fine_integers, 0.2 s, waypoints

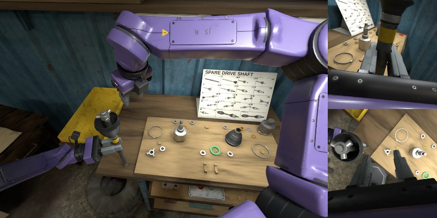R 488 -82 416, 37 6 -93, 36 -93 8, 44. L 492 10 191, -16 -99 0, -99 16 1, 25. Base. Head -23 45. Camera 125 -33 713, 65 -28 -71, -40 -92 0
48849,-8191,41632,30173,5812,5884,4355,49160,1035,19122,10922,-12760,10873,2461,0,0,0,-4087,7849

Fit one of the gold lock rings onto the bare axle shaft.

49997,-14630,37832,29993,9069,5442,4355,49183,1090,19112,10871,-12756,10932,1453,17,0,5,-4073,7850
